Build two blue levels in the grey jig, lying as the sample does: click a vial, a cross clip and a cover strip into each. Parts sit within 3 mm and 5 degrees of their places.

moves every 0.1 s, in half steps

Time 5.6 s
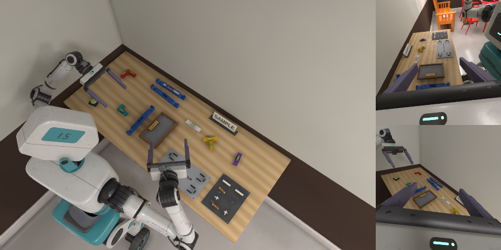C561 R467757373494536593600497508128e485803285 L397784447570551450443498418128e295794455

hold
B505500500
B518500500
B534500500
B543500500
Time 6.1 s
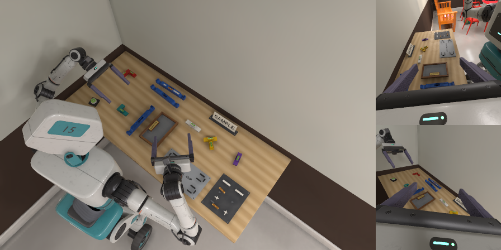C561 R472757382494535593600497508128e489803292 L402784456570551450443499418128e299794461

B543500499
B534500499
B519500500
hold
hold
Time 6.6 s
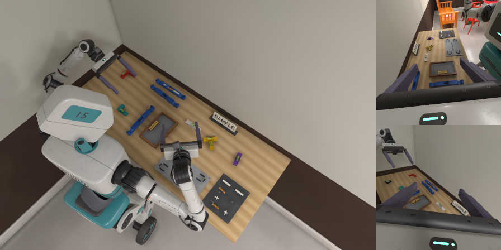C561 R478757393494536593600497508128e496803305 L408784467570551450443498418128e306794475

hold
hold
hold
hold
R495510515498496499500
R492520530498494499500
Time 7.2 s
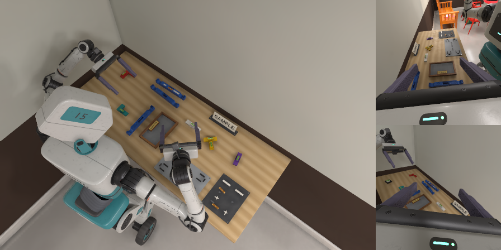C561 R478758394493536593600497509128e496803305 L408784467570551450443498418128e306794474

R494516522e501504507
Re506506516
Re510506525
Re510508525
Re508504524
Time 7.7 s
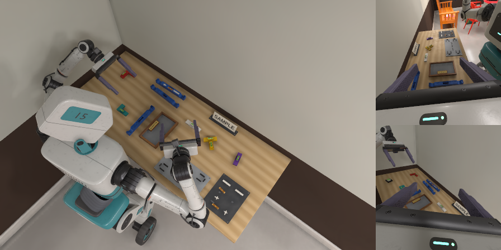C561 R477760396491536593599496511128e497805309 L408784467570551450443498418128e306794474

Re510506529
Re510508529
Re509504531
R500502504500500500460e509504531
R491522533496494498460e506510525
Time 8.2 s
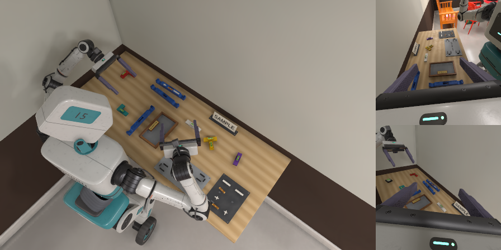C561 R477760397492536593599496510128e500807317 L408784467570551450443499418128e306794474

R481546566494486499460e498516513
R478556583494484499460
R477558584495484497460
R474558585495482497460
R474556585495482497500
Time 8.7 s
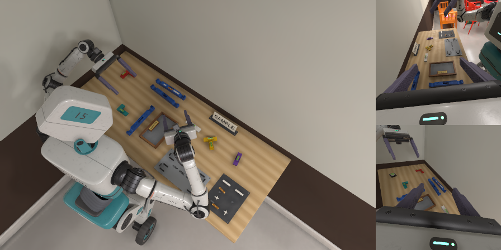C561 R471775418479543588597496526080e500808319 L408784467570551450443498418128e306794474

R478556583495484497500e511464501
R479556581495486497500e515490538
R481554582496486498500e512524577
R477554584496484498500e506538594
R476556586495482497500
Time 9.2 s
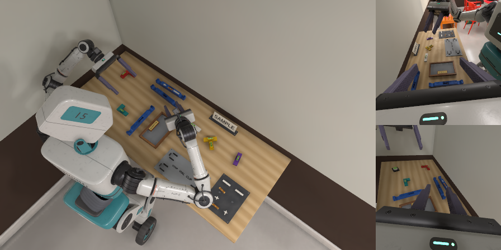C561 R465789439468547582592496539048e503808332 L408784467570551450443498418128e306794474

R474558585495484497500
R476558586495484497500
R477558584495484497500
R478558583495484497500
R480558583495484497500
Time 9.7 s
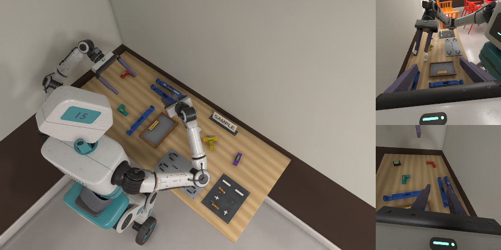C561 R457806464455554571583496556048e499815357 L408784467570551450443498418128e306794474

R479558585495486497500
R479558585495486497500
R479558585495484497500
R478558583494484499500
R480562577494486499500
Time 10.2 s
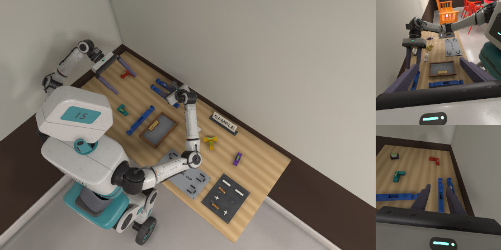C561 R451823488445559559573499569048e489816380 L408784467570551450443498418128e306794474

R483564567495488497500
R489562550497492496500
R493558532
R497556521500498500500
R500556513
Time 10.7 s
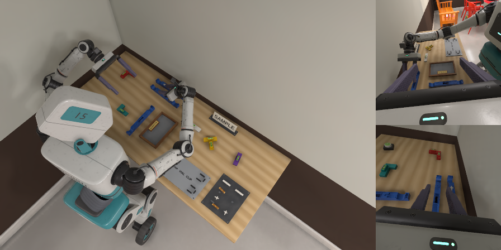C561 R448839500441561553567500574048e480816391 L408784467570551450443498418128e306794474

R499548506
R499536502
R501520503
R500508500
hold
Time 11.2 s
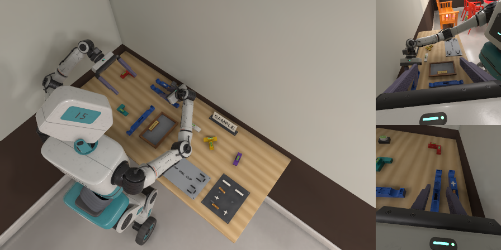C561 R447847501441561553567500574048e478819391 L408784467570551450443498418128e306794474

hold
R500508500
R500518500
R498528499
R496530498498500499500
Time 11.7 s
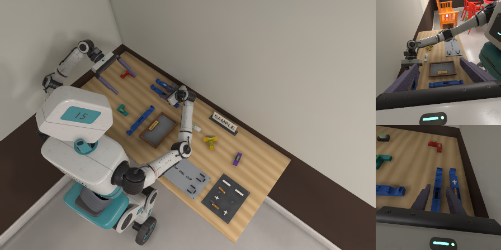C561 R447851501441561553567500574048e477820391 L408784467570551450443498418128e306794474

R498524499
R500516500500500500465
R500510500
R500504500
R500502500
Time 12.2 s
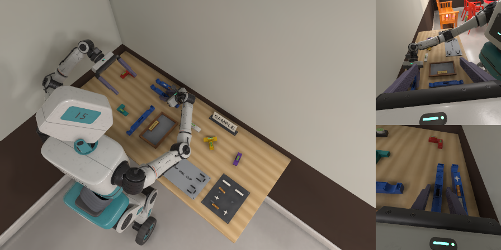C561 R447855500441562553567500574038e477821391 L408784467570551450443498418128e306794474

hold
hold
hold
hold
R501486498
R501468498
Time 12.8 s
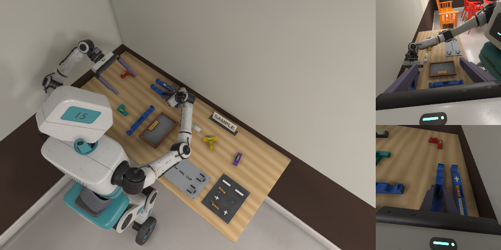C561 R447854500442562553567500574023e477821391 L408784467570551450443498418128e306794474

R500440500
R499422502
R499418502e507470512
R500430500e504474511
R498452499
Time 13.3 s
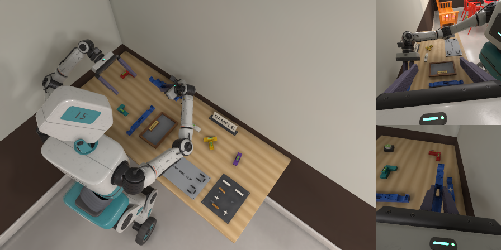C561 R447834500442562553567500574023e479814393 L408784467570551450443498418128e306794474

R500470500
R500488500
R500496500
R500500500
hold
B499500500
B493500500
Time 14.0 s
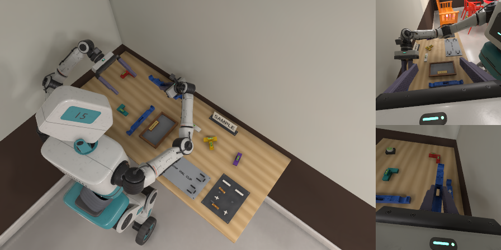C561 R447832500441562553567500574023e480812393 L408784467570551450443498418128e306794474

B481500500
B468500500
B456500501
B448500501
B442500501
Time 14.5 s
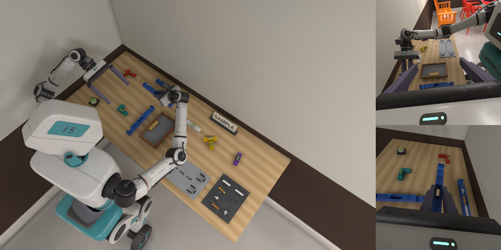C561 R437832484441562552567500574023e470812377 L399784450570551450443498418128e297794458

B439500500
B440500500
B443500501
B450500501
B459500500
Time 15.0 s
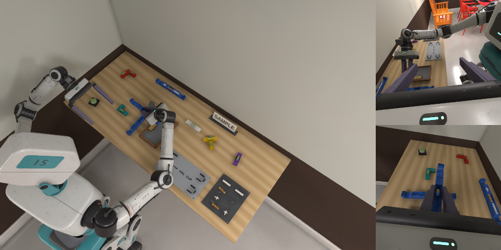C561 R421831455441562552567500574023e455812349 L383784422570551450443499418128e281794429

B469500500
B482500500
hold
hold
hold
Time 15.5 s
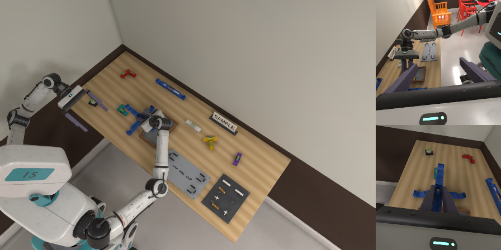C561 R418832448441562552567500574023e451812341 L379784414570551450443498418128e276794421

hold
hold
hold
R506502496500506500500
R511502492500514500500
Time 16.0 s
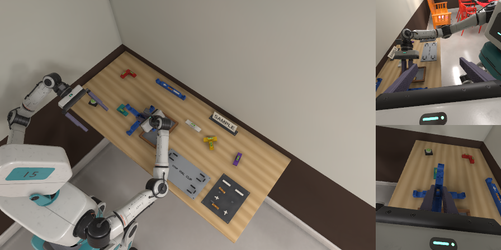C561 R418832448442562553567500574023e451813340 L379784414570551450443498418128e277794422

R518502486500524500500
R525504481500532500500
R527504477500536500500
R527504477499534502500
R527504477499534502500
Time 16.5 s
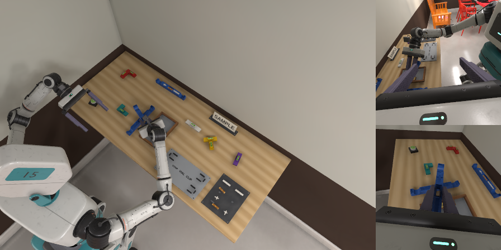C561 R424833442461562568586500550023e458819327 L379784414570551450443498418128e276794421

R528506478500536500500
R529506476500536500500
R529504476500536500500
R527504476500536500500
R527504476499536502500
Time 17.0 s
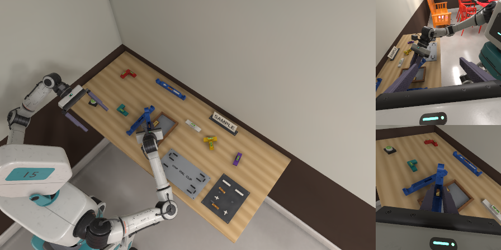C561 R431834437484562577598500521023e462823318 L379784414570551450443498418128e276794421

R530504475499536502500
R530506475500536500500
R528504474500536500500
R528504474498536499500
R530504475498536499500
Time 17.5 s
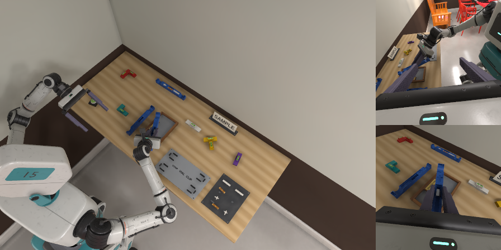C561 R441835429513562577599500483023e461826315 L379784414570551450443498418128e276794421

R529506472500536500500
R529506472500536500500
R529506472500536500500e492502512
R529504472500536500500e503488512
R529502472498534499500e511474514
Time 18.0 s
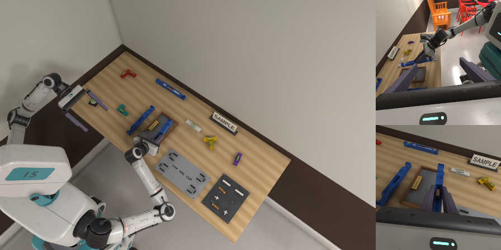C561 R449836421539561569587501450023e459827317 L379784414570551450443498418128e276794421

R529504472498534499500e518460518
R532506471500536500500e517456520
R532506471499536502500e510462520
R530504470499536502500e502470523
R527504471500536500500e497478525
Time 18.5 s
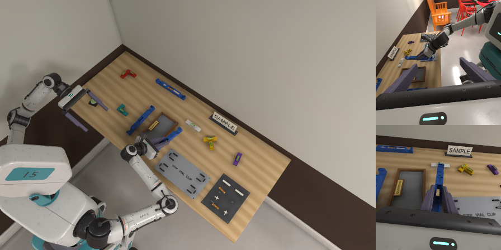C561 R457838413560562551565500424023e462817322 L379784414570551450443498418128e277794421

R527504471500536500500e495482524
R528504469500536500500e495482524
R528506469498536499500e496480522
R527506473498536499500e501462525
R524504474500534500500e509428527
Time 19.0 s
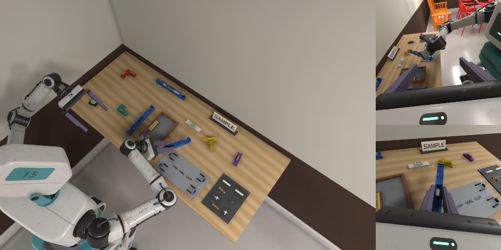C561 R465839405574561527535500406023e462810329 L379784414570551450443498418128e277794421

R526504470499534502500e510412525
R529504468499536502500e505418522
R528504469501538503500e496436522
R526504470502536501500e493446519
R526504470500536500500e488460521
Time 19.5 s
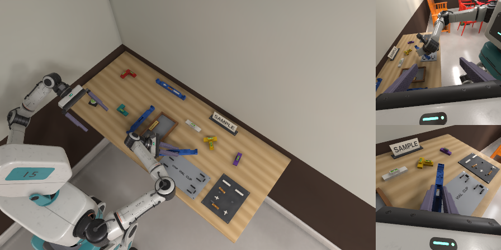C561 R473840396579562501501500400023e462790335 L379784414570551450443498418128e276794421

R525504472500536500500e489466519
R523506471499536502500e489474517
R523504471499534502500e489480514 Le500502500
R523502471500536500500e489478514 Le496498498
R520504472501536498500e486484515
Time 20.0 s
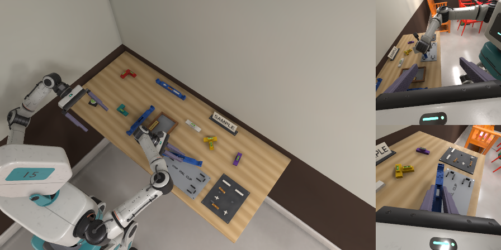C561 R480842388574562473466500406023e459783339 L379784414570551450443499418128e276794421

R522504473500534500500e490492511
R522504473500534500500e489494513
R519514474500532500500e488494512
R514522480500524500500e488496512
R507524490500514500500e488498510
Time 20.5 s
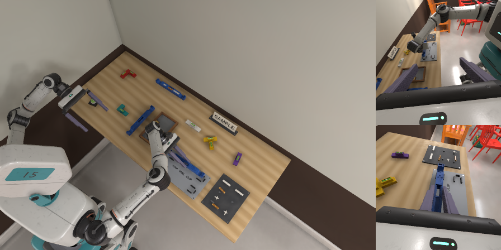C561 R485845381562561452439499421023e456782343 L379784414570551450443498418128e276794421

R504524497e491498509
R501516498
R500506500500500500500
hold
hold
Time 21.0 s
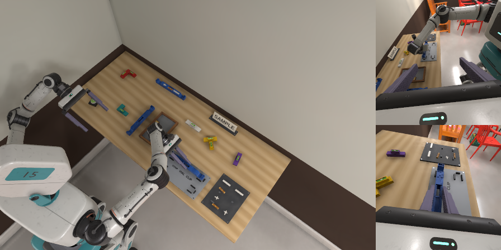C561 R485848381561561450437500422023e454782344 L379784414570551450443498418128e276794421

R500504500506500505500
R500508500511500510500
R500512500507500508500
R500512500
R504512497498500499500
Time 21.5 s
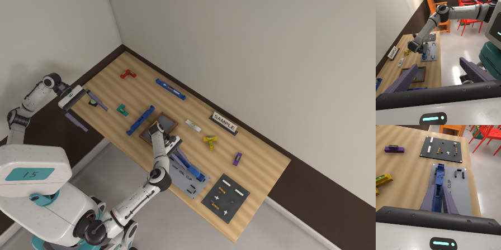C561 R485851381558567454437500422023e457781341 L379784414570551450443498418128e276794421

R507510495497500496500
R504510497496500494500
R503510499495500493500
R501508498
R500504500
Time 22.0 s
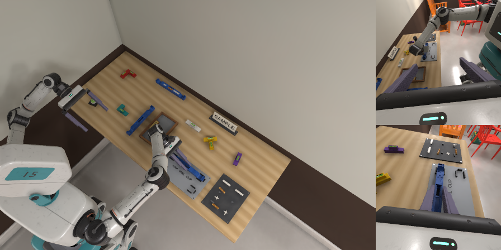C561 R486853380561562451437500422023e455784344 L379784414570551450443498418128e276794421

hold
hold
R500502500502500501519 L491484505
R500500500 L480466510
R500484500 L469446518
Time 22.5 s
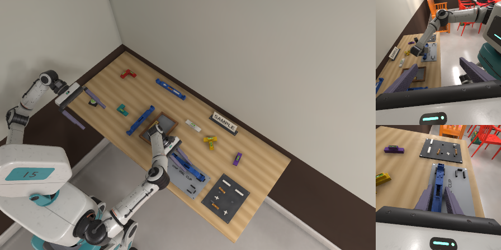C561 R486853380561562451437501422042e455784344 L376779416570551450443498418128e276792422

R498464504499498502500 L464436520
R484448519500490500495e491456505 L471448515
R469444536500478500500e482444509 L481470511
R461462548500470500500 L491486505
R456486554500468500500
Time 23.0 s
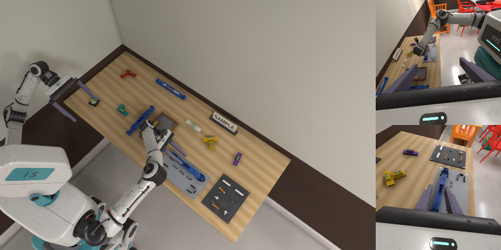C561 R479841389569563463452501412037e452774345 L370769419570551450443498418128e277786422

R454498558500468500500
R452498557500466500500
R452498557500466500500
R452498557500466500500 L500500500
R451500559500466500500
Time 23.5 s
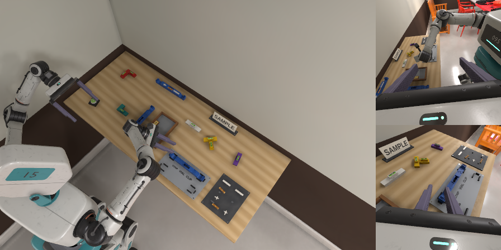C561 R465841405577562487483500401037e445772350 L370769419570551450443498418128e277786422

R451498559500466500500
R450498558500466500500
R450498558500466500500
R450498558500464500500
R450498556502464501500
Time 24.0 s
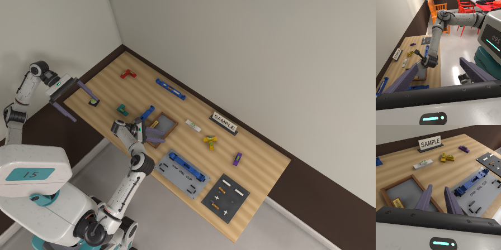C561 R453840419578562510513500401037e439771354 L370769419570551450443498418128e277786422

R448500557502466501500
R448498557500466500500
R448498557500466500500
R448498557500466500500
R446498556501466498500
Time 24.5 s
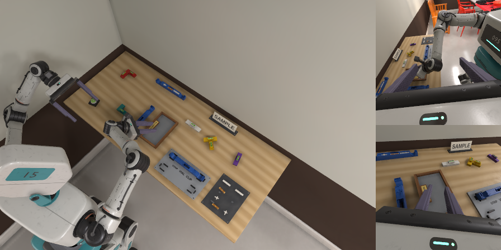C561 R437840437569562537547500412037e434770357 L370769419570551450443498418128e277786422

R446500556501464498500
R446500556500464500500
R446498556501466503500
R447498554502466501500
R449504551500468500500
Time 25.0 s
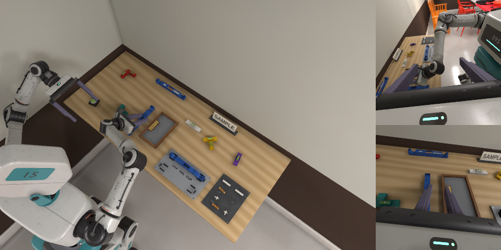C561 R422839452554562558573500432037e430771358 L370769419570551450443498418128e277786422

R458520540500474500500
R472534526500482500500
R487536514
R496528505502496501500
R500516500
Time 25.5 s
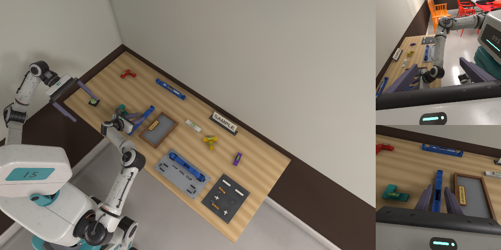C561 R416847457547562564581500441037e428777360 L370769419570551450443498418128e277786422

hold
hold
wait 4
R501498503
hold
hold
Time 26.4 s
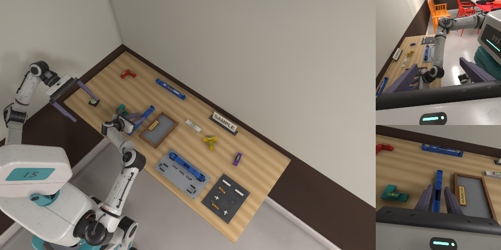C561 R417847457547561564581500441037e429777360 L370769419570551450443498418128e277786422

hold
R498510499
R499520497
R501528498
R500530500
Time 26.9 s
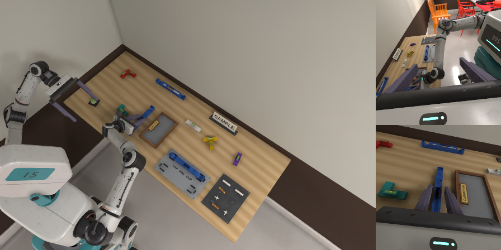C561 R416852457546562564581500441037e428779361 L370769419570551450443498418128e277786422

R500526500
R500518500500502500476
R500510500
R500504500
hold
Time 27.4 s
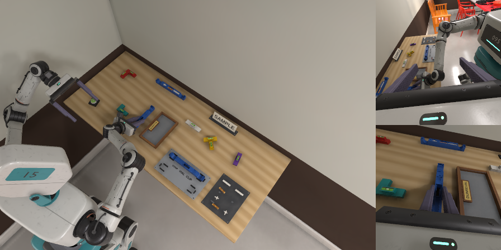C561 R416855457547561563580500440023e427782361 L370769419570551450443498418128e277786422

hold
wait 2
R501480498
R505460494500502500500e507466495
R519442476500512500500
R531442455500524500500
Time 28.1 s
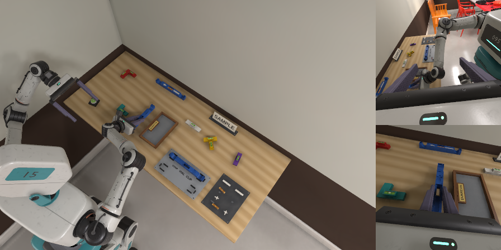C561 R418848455549561562578500437023e429776360 L370769419570551450443498418128e277786422

R541462442500532500500
R548486434498536499500
R549498431498536499500
R549502428500538500500
R549500428500538500500
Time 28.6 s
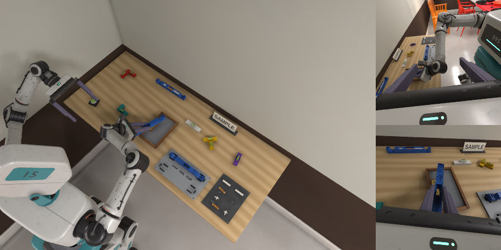C561 R431842437566561543554500416023e434772357 L370769419570551450443498418128e277786422

R546502429498538499500
R546500429498538499500e512496493
R547500427500536500500e515496492
R547500427500536500500
R544500428498536499500
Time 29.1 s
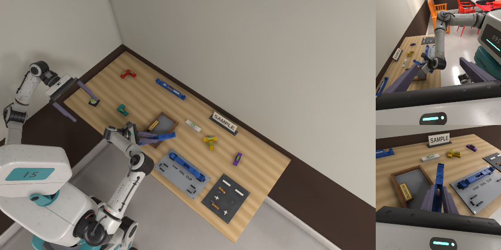C561 R444843417577562517522501402023e439772354 L370769419570551450443498418128e277786422

R541500429498538499500
R541500429500538500500e518490486
R544500428500536500500e520482483
R542498427500536500500e522488482
R540502428500536500500e522492482
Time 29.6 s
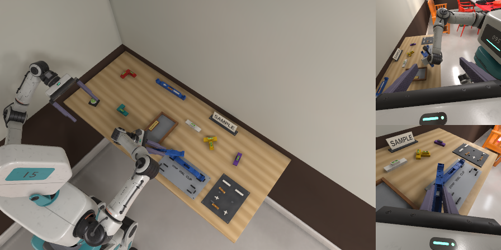C561 R455843396578562490487500401023e445770350 L370769419570551450443498418128e277786422

R541500429498536499500e520486481
R541498429498538499500e525490477
R540500428500538500500e528496474
R539500430500536500500
R538500432500534500500
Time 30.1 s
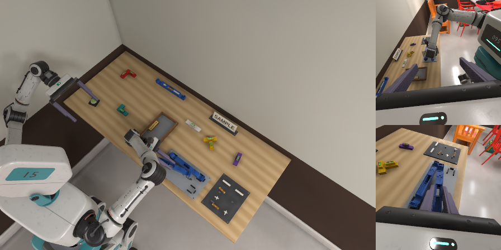C561 R467843376570562463453500412023e453768343 L370769419570551450443498418128e277786422

R533508438500532500500
R527516449498526499500
R517524470498516499500
R505526489
R501516498
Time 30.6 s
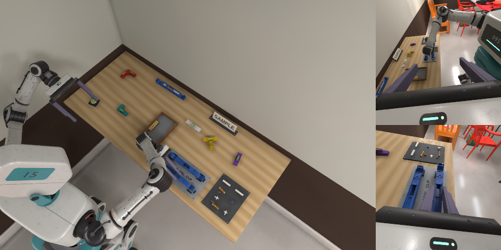C561 R473847365561561450436500423023e458771338 L370769419570551450443498418128e277786422

hold
hold
R499506502505500507500
R499512502508500511500
R498514499505500507500
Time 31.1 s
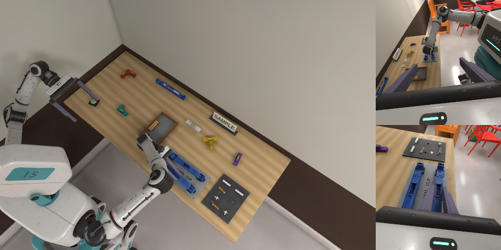C561 R473849365559565452437500423023e460771336 L370769419570551450443498418128e277786422

R500514500
R504512497
R507510495499500497500
R504510495496500494500
R501510498495500493500
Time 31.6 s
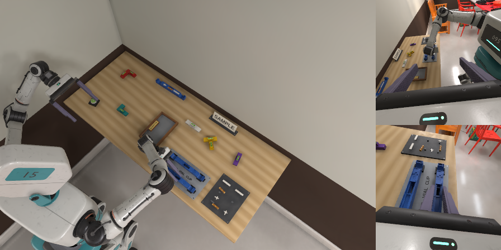C561 R473852365560564452437500423023e460773337 L370769419570551450443498418128e277786422

R500508500
R499506502
hold
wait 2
R500502500501500503519
hold
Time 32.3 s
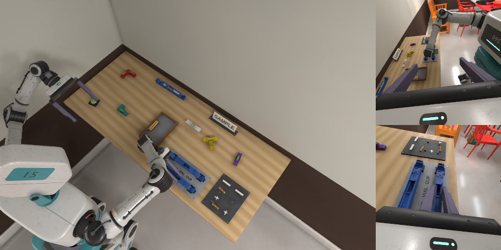C561 R473853365561562450437500423023e458775339 L370769419570551450443498418128e277786422

hold
hold
hold
hold
R500490500
